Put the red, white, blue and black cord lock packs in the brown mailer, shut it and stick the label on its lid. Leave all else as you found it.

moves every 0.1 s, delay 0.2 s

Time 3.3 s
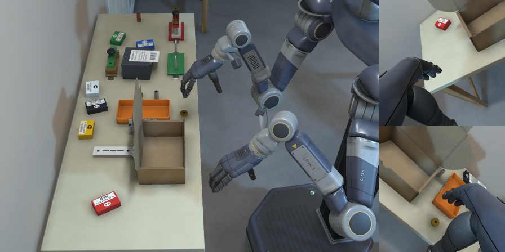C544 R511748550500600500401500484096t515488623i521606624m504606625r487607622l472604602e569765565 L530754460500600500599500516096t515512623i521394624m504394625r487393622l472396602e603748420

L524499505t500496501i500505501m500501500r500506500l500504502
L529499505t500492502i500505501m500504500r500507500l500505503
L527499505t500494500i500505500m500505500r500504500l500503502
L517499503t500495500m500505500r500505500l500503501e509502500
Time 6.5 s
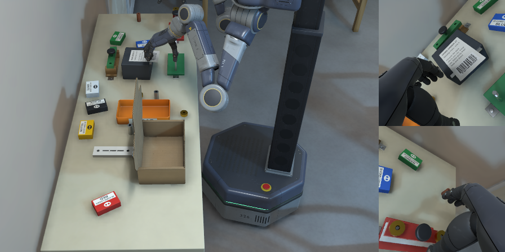C544 R483749708500600500404500527096t515488623i521606624m504606625r487607622l472604602e543765699 L474754615500600500596500473080t515500624i521406626m504405625r488405622l473408608e518751550

B507487493
hold
hold
hold
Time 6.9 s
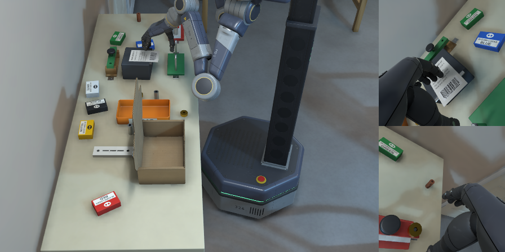C544 R484749720500600500405500530096t515488623i521606624m504606625r487607622l472604602e543765707 L472754627500600500595500470080t515500624i521406626m504405625r488405622l473408608e515751559

hold
hold
hold
R491498493500497503500 L490498499499505501500t500508500i500492500m500493500r500493500l499491496
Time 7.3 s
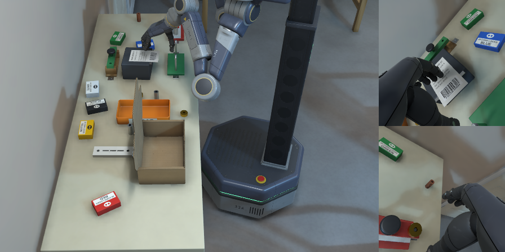C544 R484748718500600500405500530096t515488623i521606624m504606625r487607622l472604602e543765706 L472754625500600500595500470080t515500624i521406626m504405625r488405622l473408608e515751558

R480495484501494507500 L478495495499510501500t500512499i500489499m500488500r500489500
R469493477501492511500 L467493492499513501500i500490499r500489500l500492496
R463493473501491512500 L460492491499516502500l499493496
R462495471501489512500 L457492491499518503500m500499500
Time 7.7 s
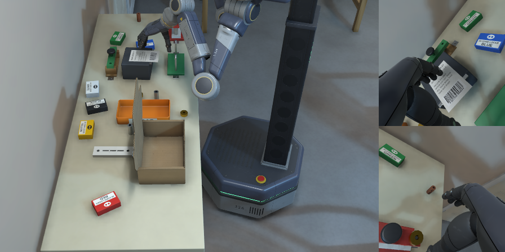C544 R479747716495600501404495526096t515488623i521606624m504606625r487607622l472604602e542765706 L467753625500600499593500463094t515508624i521398625m504399626r488399622l472402606e514749557

R464498468501488511500 L457492491499518503500e486482493
R469506465501488507500 L458492491498517503500e483480495
R475515461501488502500 L458492490498517503500
R484523460501488496500 L460496489499518503500
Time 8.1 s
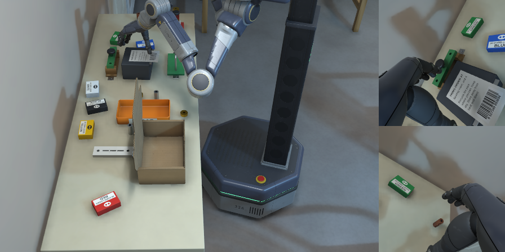C544 R461746703479598500403479510096t515488623i521606624m504606625r487607622l472604602e541764703 L448750621497600498580501440096t515512623i521395625m504394625r487393622l472399604e509742554

R492529460501489492500 L463501487499518503500
R497532460501489490500 L466507484498517503500
R498532462502489489500 L469512482498517503500
R499527468502491490500 L473519479498518503500
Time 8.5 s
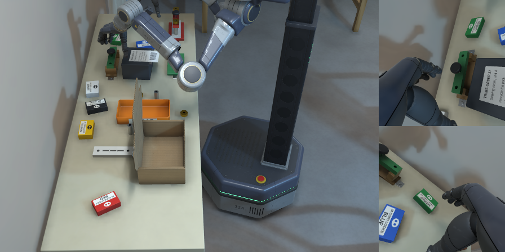C544 R453757683486599498401486491096t515488623i521606624m504606625r487607622l472604602e540763699 L428749615492600497559502419096t515512623i521395625m504394625r487393622l472398604e500734555

R500520476501494493500 L475524477498518503500
R501510487500497496500 L477527476498518503500
R501503497 L479527476498517503500
L482523480498515502500
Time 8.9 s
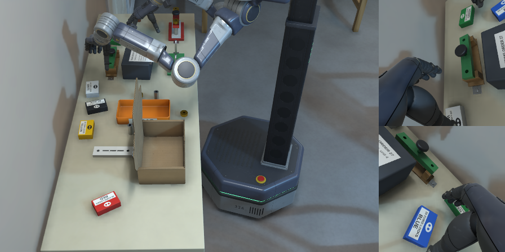C544 R453768670500600500402500479096t515488623i521606624m504606625r487607622l472604602e538762697 L415759605488599497535502406096t515512623i521395625m504394625r487393622l472398604e495732558

L486517484498512502500
L493509491
hold
hold
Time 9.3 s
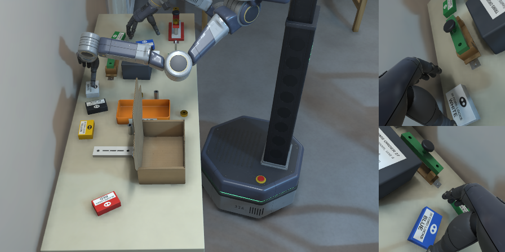C544 R453768670500600500402500478096t515488623i521606624m504606625r487607622l472604602e538762697 L408767598485599498516500401096t515512623i521395625m504394625r487393622l472398604e491729562

hold
hold
L501500501
hold
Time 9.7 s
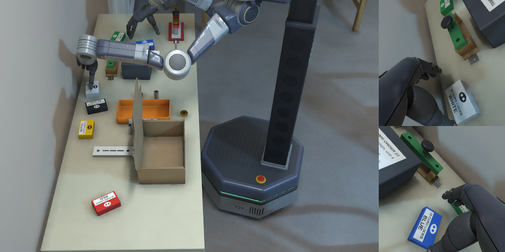C544 R453768670500600500402500479096t515488623i521606624m504606625r487607622l472604602e538762697 L407768597485599498515500401096t515512623i521395625m504394625r487393622l472398604e490729562

hold
hold
R502511501500499501500t500505501i500495501m500495500r500495500l500497502 L502511500500501500500t500491502i500505501m500505500r500505500l500505503e499500501
R501523501 L502523500500502500500
R501526501i500494501m500495500r500495500l500497502 L501525501t500492501r500505500l500505502
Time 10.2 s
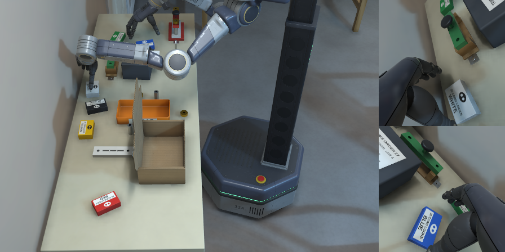C544 R453768670500600500402500479096t515488623i521606624m504606625r487607622l472604602e538762697 L407768597485599497515500401096t515512623i521395625m504394625r487393622l472398604e490729562

R501522501t500506500i500494500m500495500r500495500l500496502 L501521501t500496500i500499499m500505500r500505500l500505502
R501515501500500500500t500506500m500495500r500495500 L502515501t500497500r500505500l500505502
R501509501t500506500i500496500m500495500r500495500l500497501 L502508501t500496500i500494498m500505500r500505500l500506501
Rt500506500i500495500m500495500r500495500l500499501 Lt500496500i500491498m500505500r500505500l500505500
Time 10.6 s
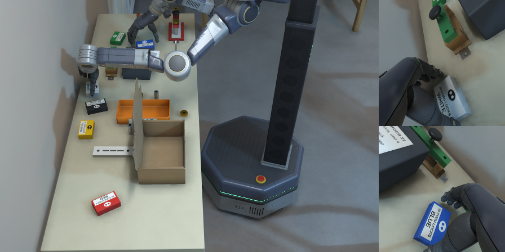C544 R453778670500600500403500478090t515494624i521598626m504600625r488600622l472600604e543765698 L407779597485599498514500401086t515503625i521405627m504399625r488399622l473407608e491732564

Rt500506500i500495500m500495500r500495500 L501500500t500496500m500505500r500505500l500503500
Rt500506500i500495500m500495500r500495500l501495503 Lt500497500m500505500r500505500l499499499
Rt500506500i500495500m500495500r500495500l500499500 L501499501t500496500m500505500r500505500l499497498
Rt500501500i501500500m500495500r500495500l500497501 Lm500505500r500505500l499497498
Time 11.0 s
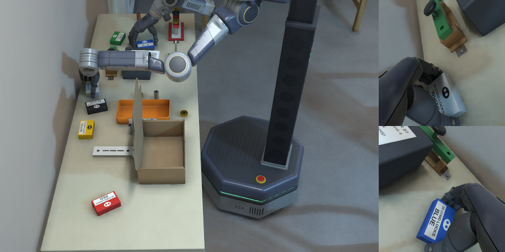C544 R453781670500600500403500478074t515503624i521591625m504593625r488593622l472598606e544765698 L407781597485599498514500401081t515498625i521397625m504407625r488407622l474417611e491733564

Rt500502500i500499500m499500500r500495500l500494502 Lt500501500m500501500r500505500l499496498
Rt500507500i500498500m499500500 Lt499497500i500504501r500499500l499490497
Rt500512500i499495500m500499500r500499500 Lt499491500i500507502m500501500
R501500500t500515500i500494500m501497500 Lt500487500i500508502m500502500
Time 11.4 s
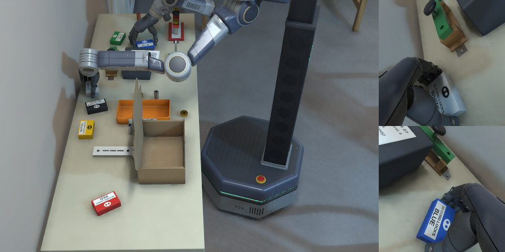C544 R453781670500600500403500478073t515502624i521590625m504590625r488588622l473590609e544765698 L407781597485599498514500401079t516497625i521396625m504410625r488411622l474418611e491733564

Lt500490500r500502500
Rt500514500i500492500m500495500l499501499 Lt500491500i500504500m500507499l499499500
Rl499501499 Lr500504500
Rl499501499 Lm500508500
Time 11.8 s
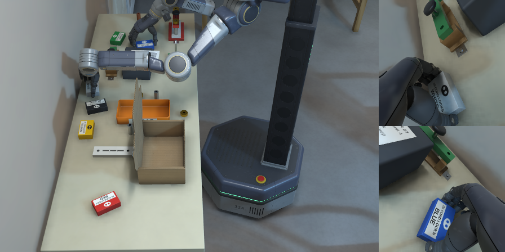C544 R453781670500600500403500478070t515505624i521590625m504591625r487589622l473585610e544765698 L407781597485599498514500401073t516493625i521404627m504408626r487408622l473410609e491733564

Rm500496500l499503498 Lt499491500i500502500m500507500
L502498501l500501500
L503497501r501504500
hold
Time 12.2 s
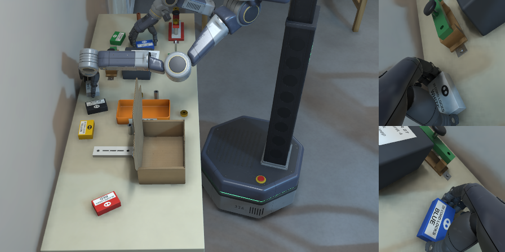C544 R453781670500600500403500478070t515505624i521590625m504590625r487589622l473583611e544765698 L407781597485599498514500401071t516494625i521407627m504409625r487409621l472409609e491733564

hold
hold
Lt498490499l500499500
hold
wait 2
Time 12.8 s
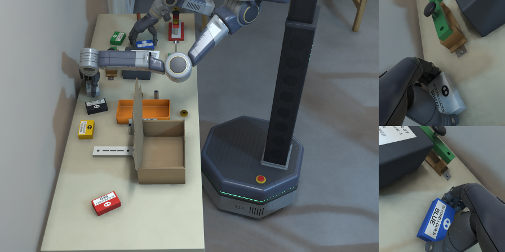C544 R453781670500600500403500478070t515505624i521590625m504590625r487589622l473583611e544765698 L408781597485599498514500401071t516494624i521407627m504409625r488410621l472409609e491733564

hold
R501491501 L501492500
R502483501 L501484500
R502474500 L502476501
